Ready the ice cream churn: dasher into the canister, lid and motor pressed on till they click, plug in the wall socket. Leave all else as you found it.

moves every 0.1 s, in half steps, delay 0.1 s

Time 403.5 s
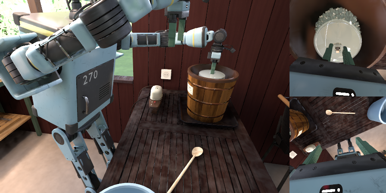C527 R525533409500600500462500408110e475511360 L601596504499600501465500406031e529551528

hold
L500500500500500500515
hold
hold
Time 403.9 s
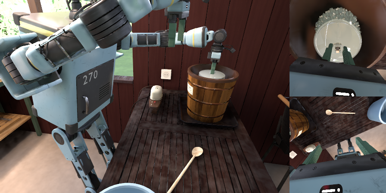C527 R525533409500600500462500408110e475511360 L601596504500600501465500406040e529551528

hold
hold
hold
hold
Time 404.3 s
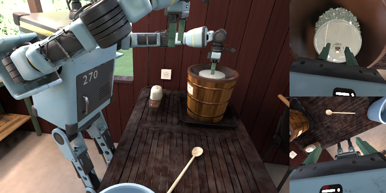C527 R525533409500600500462500408110e475511360 L601596504499600501465500406046e529551528

L500476500500498500500
L497452501500500500507
L477442509500510500500
L455452519502522501513
